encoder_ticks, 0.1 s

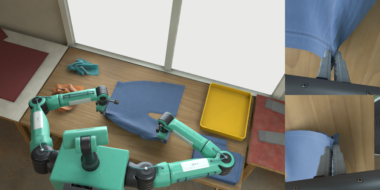R joints 81 71 -85 131 -94 89 -20, 419 -313 128, -1 0 -100, -98 18 1, 4. L joints 74 29 -83 98 76 -92 -33, 578 89 69, 0 1 -100, -98 18 1, 6. Torso joints 608. Base. Camera -481 -283 1780, 59 7 -81, 16 -99 3
2969,2861,1076,3543,974,3060,1821,4,2895,2375,1109,3160,2917,1003,1678,6,608,0,0,2048

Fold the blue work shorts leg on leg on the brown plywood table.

3016,2849,1074,3512,1011,3083,1802,0,2904,2369,1113,3149,2925,995,1672,6,609,0,0,2048
